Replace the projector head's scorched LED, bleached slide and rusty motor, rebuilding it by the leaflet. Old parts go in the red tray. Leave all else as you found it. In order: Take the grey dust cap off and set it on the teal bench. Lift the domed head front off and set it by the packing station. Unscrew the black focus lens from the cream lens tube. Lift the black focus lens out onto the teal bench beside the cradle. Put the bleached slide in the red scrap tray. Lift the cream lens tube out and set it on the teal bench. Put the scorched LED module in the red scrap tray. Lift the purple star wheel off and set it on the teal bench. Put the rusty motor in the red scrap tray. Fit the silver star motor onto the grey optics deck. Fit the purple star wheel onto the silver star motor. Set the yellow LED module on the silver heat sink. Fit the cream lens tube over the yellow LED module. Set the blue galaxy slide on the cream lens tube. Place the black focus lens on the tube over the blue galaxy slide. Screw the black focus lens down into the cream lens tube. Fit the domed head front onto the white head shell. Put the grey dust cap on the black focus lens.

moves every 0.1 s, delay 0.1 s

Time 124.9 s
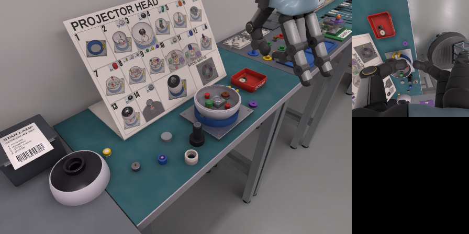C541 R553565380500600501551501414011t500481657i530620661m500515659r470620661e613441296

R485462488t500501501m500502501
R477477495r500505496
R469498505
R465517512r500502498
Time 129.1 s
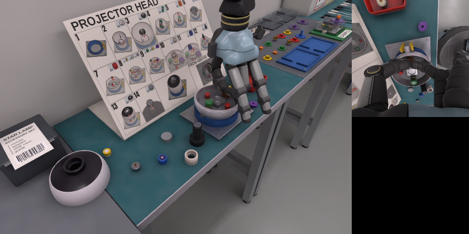C541 R530594382500600500551500414000t500488658i530610668m500508660r470606670e599456319

Rm500468473r500493504
R500498500
R500497500i500495503
R500496500i500494503r500498501
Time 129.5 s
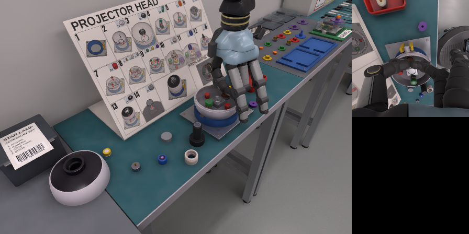C541 R529593382500600500551500414000t500488658i530604672m500508660r470599675e599456319

R500496500
R500496500
R500495500i500497501r500499500
R500495500
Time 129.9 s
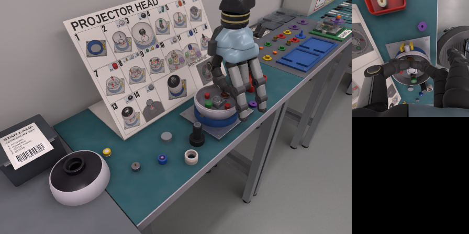C541 R529592382500600500551500414000t500488659i530598675m500508661r470598675e599456319

R500496500i500497501r500499500
R500498499r500498501
hold
hold
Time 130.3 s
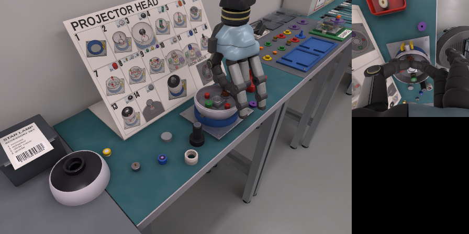C541 R529591382500600500551500414000t500488659i530595676m500508661r470595676e600455318

R500500500
R500498500
R500493500
R501488501
R502485502
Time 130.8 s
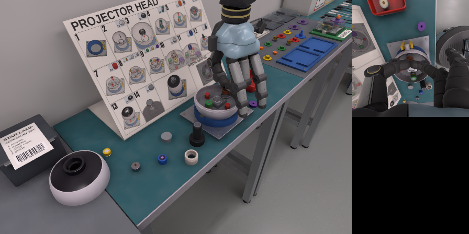C541 R530589383500600500550500414000t500488659i530595676m500508661r470595676e600454317

R508487509500501500500
R517491520500503500500
R528497532500505500500e513513505
R535503540500506500500e515520509
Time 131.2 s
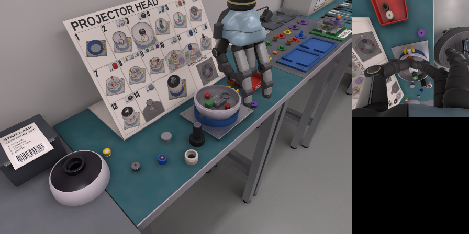C541 R536585390500600500547500412000t500488659i530595676m500508661r470595676e603455317

R538509543500507500500e514524512
R538512543500507500500
R537514541501507500500
R534516538501507500500
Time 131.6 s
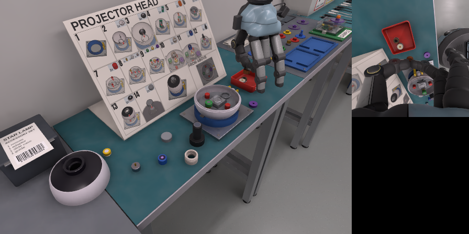C541 R551589408499600499538499408000t500488659i530595676m500508661r470595676e608465322

R527516530501506499500
R517515519501504499500
R508510509
hold
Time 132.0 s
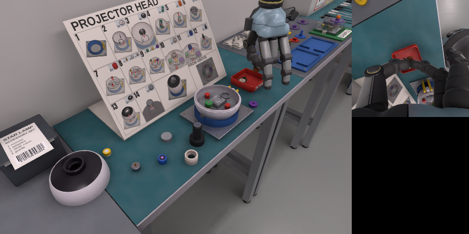C541 R559595417500600499533499406000t500488659i530595676m500508661r470595676e609473326

R500500501
hold
hold
R499504500500501500500
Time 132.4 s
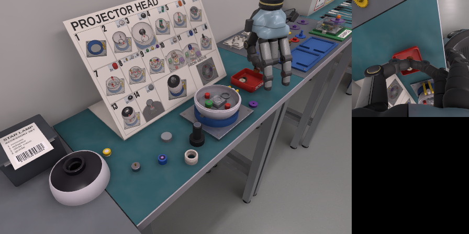C541 R559595417500600500533500406000t500488659i530595676m500508661r470595676e608472326

R499509499
R499515500
R500517500e503511505
R500515500
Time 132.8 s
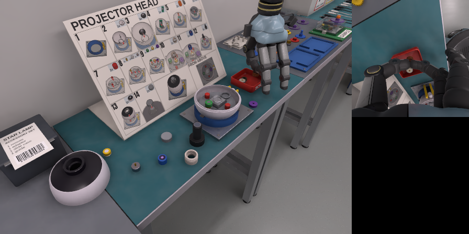C541 R559600417500600500532500405000t500488659i530595676m500508661r470595676e608475328

R500510499t500517489m500474481
R500504500t500506497m500490495
Rt500499500m500499500
Rm500501500
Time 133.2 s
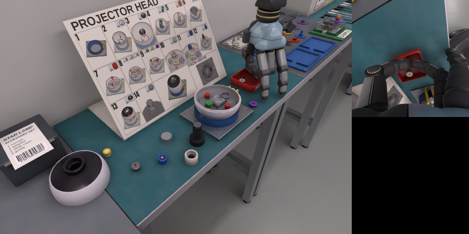C541 R559603417500600500532500405000t500488659i530595676m500507661r470595676e609477329

R500499499t500498500
Rt500498500i500502499m500503500r500502499
Rt500496499i500515492m500506499r500515491
Ri500520489r500517491
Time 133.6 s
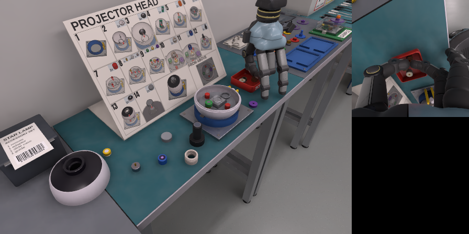C541 R559603417500600500532500405001t500486659i530598675m500510661r470598675e609477329

Ri500520488r500517490
Ri500516489r500516489
Ri500511491r500511491
Ri500507494r500510492
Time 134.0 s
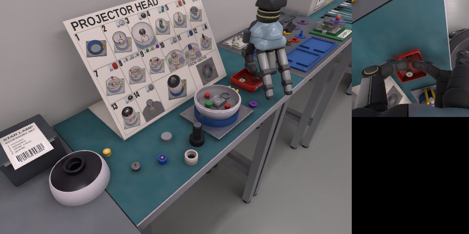C541 R559603417500600500532500405007t500484658i530621660m500514660r470619662e609477329

Ri500503497
Ri500505496r500503497
Rr500501499
R500499500t500501500i500504496m500499500
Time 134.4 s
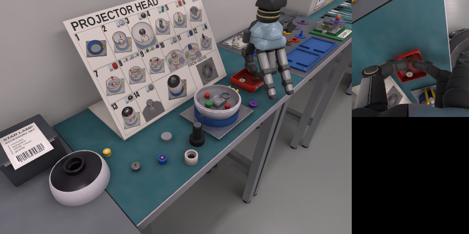C541 R559603417500600500532500405007t500484658i530623658m500514660r470622659e609477329

R500493500t500503499i500500499m500495498r500502499
R499486498t500501500i500500499m500499500r500503497
R493476489t500503498i500498502m500495497r500501499
R486470479500499500500t500500501i500501499m500501501r500502498
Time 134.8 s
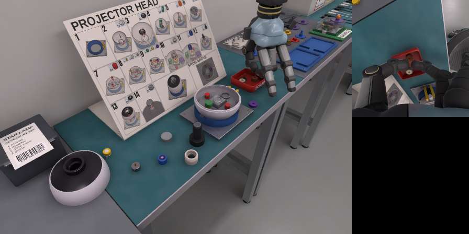C541 R558598415500600500532500405003t500485657i530624657m500511659r470624658e609473327

R477472468500498500500
R471479461500497500500t500499501i500501499
R467487457e493473484
R465490456499497500500m500501500e491477486
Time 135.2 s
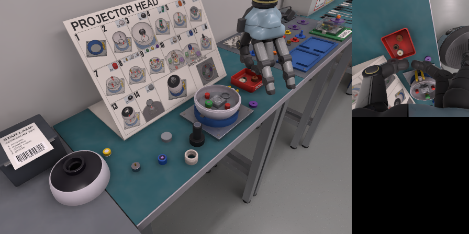C541 R548589401500600501535501406004t500485658i530625657m500512660r470625657e606460319

R463494456499497500500e488480489
R462496457499497500500
R461498458499497501500
R461500459499497501500
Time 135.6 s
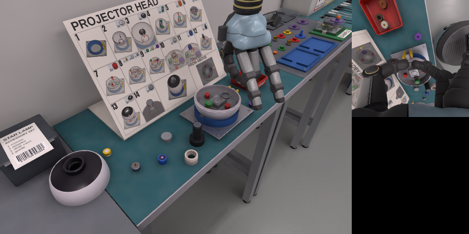C541 R533587383500600501539501408004t500485658i530625657m500513660r470625657e600451315

R460501460499497500500
R459502461499497500500
R458502462e478492500
R459503462500498501500e478494502
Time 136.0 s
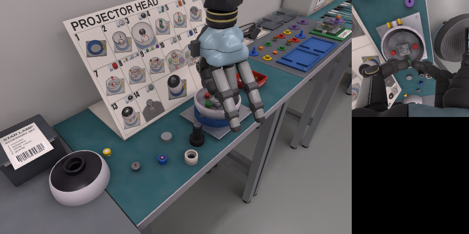C541 R516588366500600500542500409004t500485658i530625657m500513660r470625657e590446313

R458504463500497500500
R456505464499496500500
R456506465499497500500
R456507466500497501500
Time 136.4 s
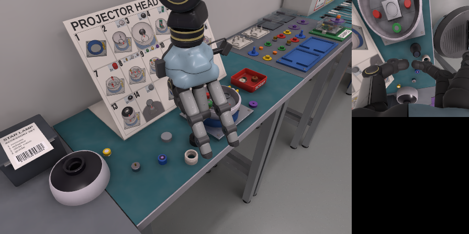C541 R499590351501600500545500411004t500485658i530625657m500513660r470625657e578444315

R455508467500497501500
R455509469500497500500
R457511472e466509510
R461512475499498500500e469511510
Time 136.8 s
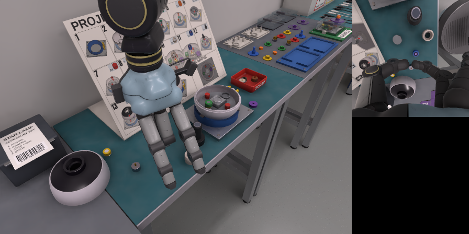C541 R481593338501600501549500413004t500485658i530625657m500513660r470625657e563445317

R473513483499498501500e477510509
R484511491e485507506
R494506497e494504503
Re499502501
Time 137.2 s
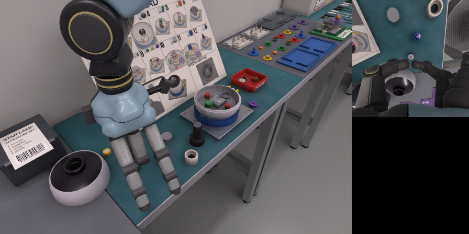C541 R473598333500600500550500414004t500485658i530625657m500513660r470625657e555448320

hold
hold
R501505499
R501509498
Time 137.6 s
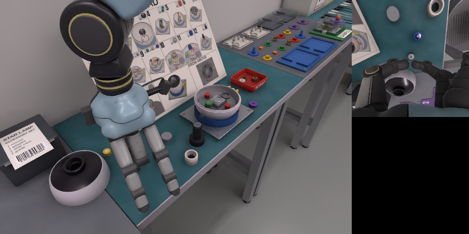C541 R473598333500600500550500413004t500485658i530625657m500513660r470625657e555448320

R501512497
R500512498
R501511499
R501510500
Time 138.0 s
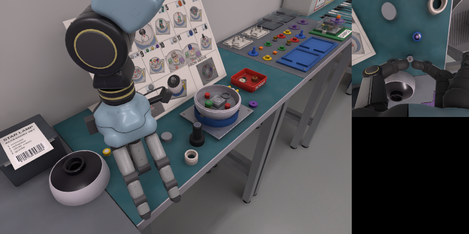C541 R473603332500600500550500414004t500485658i530625657m500513660r470625657e554450321

R500508500
R500507499
R500504499
hold
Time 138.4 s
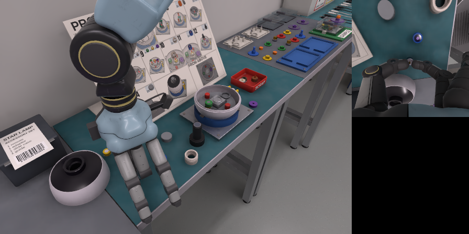C541 R473606332500600500550500413004t500485657i530625657m500512660r470625657e552452323

hold
R500499500
R500497500t500501500m500499500
Rt500505500m500495500
R500498500
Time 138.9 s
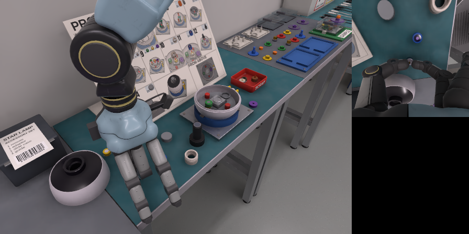C541 R473605332500600500550500413004t500485658i530625657m500512660r470625657e552451322

hold
Rt500501499m500498499r500499501
Rt500504497i500496504m500492495r500495505
Rt500508495i500493506m500486491r500493506
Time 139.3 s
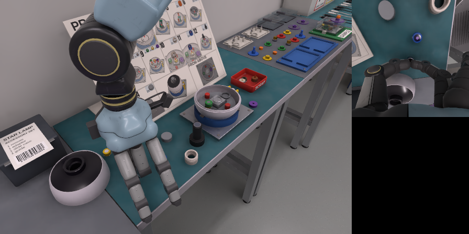C541 R473605332500600500550500413000t500489658i530625657m500509660r470625657e552451322

Rt500510494i500493506m500484490r500493506
Ri500492506r500492506
Ri500492506m500483490r500492506
Ri500492506r500492506
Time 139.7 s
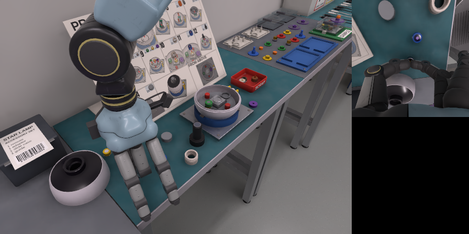C541 R473605332500600500550500413000t500489658i530616664m500509660r470616664e552451322

Ri500492505r500492505
Ri500492505r500492505
R500499500i500492505r500492505
R500494500i500492505r500492505
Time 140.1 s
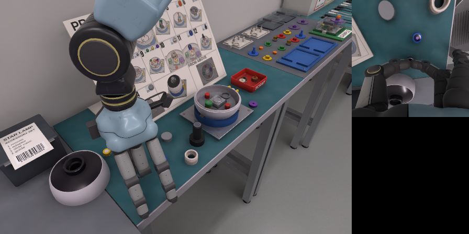C541 R473605332500600500550500413000t500489658i530607670m500509660r470606671e552451322

R503488502i500492505
R512481511500498500500
R523476520500495500500e532492494
R532476528500493500500e541494495
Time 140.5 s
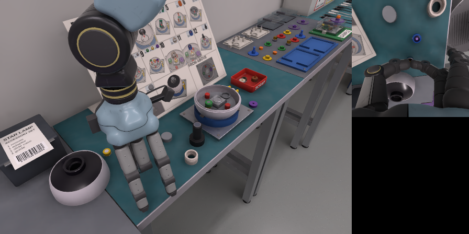C541 R476599335500600500552500414000t500489658i530599675m500508660r470600675e559448320

R537479532500491500500e543497495
R539483535500491500500e542500495
R540485535500491500500e540502495
R540486535500491500500e538503496
